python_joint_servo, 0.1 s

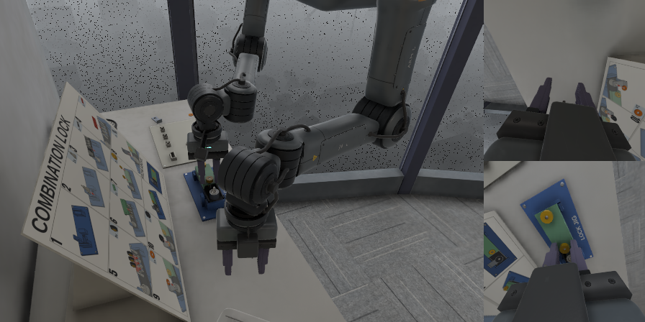R joints 10 -6 -62 83 66 -96 102, 322 67 59, 0 1 -100, -97 26 0, 26. L joints -11 0 15 111 17 -101 41, 347 365 90, 0 0 -100, 95 -32 0, 49. Torso joints 562. Base. Camera 494 698 595, -31 -74 -60, -93 37 2
right.servo_j([0.170, -0.112, -1.090, 1.445, 1.151, -1.678, 1.775])
right.gripper.move(0.026)
left.servo_j([-0.192, 0.005, 0.257, 1.937, 0.293, -1.757, 0.711])
left.gripper.move(0.049)
torso.move(0.562)
base.move(0.000, 0.000, 0.000)

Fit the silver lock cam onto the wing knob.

right.servo_j([0.201, -0.082, -1.126, 1.481, 1.159, -1.729, 1.785])
right.gripper.move(0.033)
left.servo_j([-0.191, 0.005, 0.255, 1.936, 0.293, -1.757, 0.713])
